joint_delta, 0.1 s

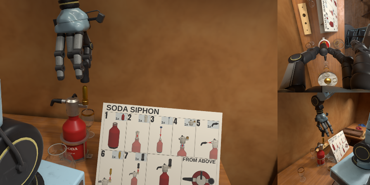R joints 2 -5 15 125 -12 62 -165, 471 41 395, 2 -21 -98, -100 -6 0, 21, tips 0 -24 175, 30 95 176, 0 20 178, -30 96 176. Torso joints 522. Camera -153 -309 632, 88 22 -43, 27 -96 7

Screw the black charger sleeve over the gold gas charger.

R499494499507505500493485t500517494i500500500m500474489r500500500
